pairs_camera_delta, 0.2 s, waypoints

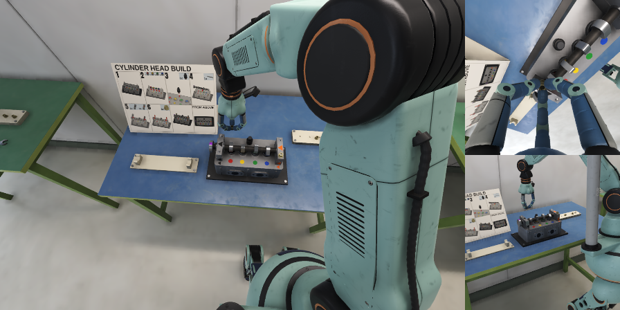R -1 -105 672, 1 50 87, 1 87 -50, 8, tips 0 -13 146, 11 6 146, -10 6 146. Base. Camera 736, 0 -49 -87

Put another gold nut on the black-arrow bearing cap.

position x=-35 y=+9 z=+3 rotation rx=+0.0 ry=-6.3 rz=-11.3 grip=-8 thumb thumb_x=+0 thumb_y=+7 thumb_z=-3 index index_x=-10 index_y=-5 index_z=-5 middle middle_x=+9 middle_y=-6 middle_z=-5
